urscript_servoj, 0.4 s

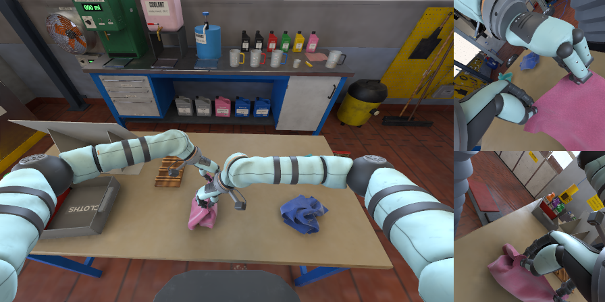R joints 64 31 -78 102 85 -54 8, 351 61 967, 0 0 -100, 2 100 0, 0, tips 14 36 103, 18 48 104, 4 49 104. L joints 63 43 -73 88 115 -58 -30, 450 61 969, 0 1 -100, 2 100 1, 0, tips 15 -39 101, 17 -48 105, 3 -47 105. Torso joints 372. Base. Head 0 45. Camera 87 1 1504, 69 0 -72, 0 -100 0
servoj([1.1250, 0.5358, -1.3622, 1.7886, 1.4830, -0.9372, 0.1368]) # right
rq_move(255) # right
set_thumb([0.014, 0.036, 0.103]) # right
set_index([0.018, 0.048, 0.104]) # right
set_middle([0.004, 0.049, 0.104]) # right
servoj([1.0966, 0.7558, -1.2681, 1.5438, 2.0042, -1.0083, -0.5245]) # left
rq_move(255) # left
set_thumb([0.015, -0.039, 0.101]) # left
set_index([0.017, -0.048, 0.105]) # left
set_middle([0.003, -0.047, 0.105]) # left
set_torso([0.372])
set_base([0.000, 0.000, 0.0000])
set_head([0.0015, 0.7848])

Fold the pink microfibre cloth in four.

servoj([1.0537, 0.6119, -1.3744, 1.8138, 1.4660, -0.8929, 0.0480]) # right
set_thumb([0.018, 0.066, 0.084]) # right
set_index([0.016, 0.027, 0.093]) # right
set_middle([0.004, 0.039, 0.100]) # right
servoj([1.0997, 0.6438, -1.3085, 1.4592, 1.9429, -0.9523, -0.5177]) # left
set_thumb([0.018, -0.066, 0.084]) # left
set_index([0.016, -0.026, 0.093]) # left
set_middle([0.004, -0.036, 0.099]) # left
set_base([0.000, 0.000, -0.0004])
